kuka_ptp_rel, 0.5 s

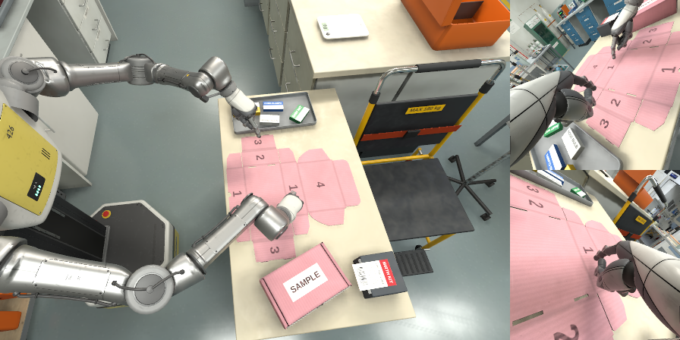R joints 63 29 -62 59 74 -41 -8, 829 -95 781, 6 6 -100, 71 70 9, 0, tips 27 85 101, 31 119 131, 6 43 70, -10 40 64. L joints 41 44 -31 101 56 -69 10, 715 225 883, 4 -4 -100, -82 57 -5, 0, tips 27 -86 102, 31 -119 131, 6 -43 71, -11 -41 63. Torso joints 675. Base. Camera 671 -430 1728, 6 48 -88, 99 -12 0

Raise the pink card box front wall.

R: PTP_REL {A1 -0.03, A2 0.12, A3 -0.04, A4 0.32, A5 -0.23, A6 -0.01, A7 0.31}
L: PTP_REL {A1 5.39, A2 -10.92, A3 -6.26, A4 -21.50, A5 3.58, A6 10.74, A7 -17.31}
